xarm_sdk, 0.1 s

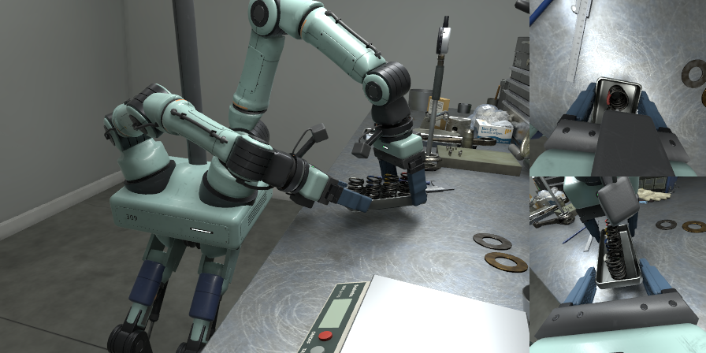R 147 472 47, -59 70 -39, 76 64 0, 75. L 67 569 45, -22 26 -94, 77 64 0, 75. Camera 946 559 337, -90 -29 -31, -32 95 4
right.set_servo_cartesian([147.1, 471.9, 46.5, -179.8, -66.9, 129.9])
right.set_gripper_position(677)
left.set_servo_cartesian([67.3, 568.5, 45.3, 180.0, -19.8, 130.0])
left.set_gripper_position(675)

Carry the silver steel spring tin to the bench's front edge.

right.set_servo_cartesian([147.1, 471.9, 51.9, -180.0, -66.9, 130.1])
right.set_gripper_position(579)
left.set_servo_cartesian([67.3, 568.6, 50.8, 180.1, -20.1, 130.0])
left.set_gripper_position(579)
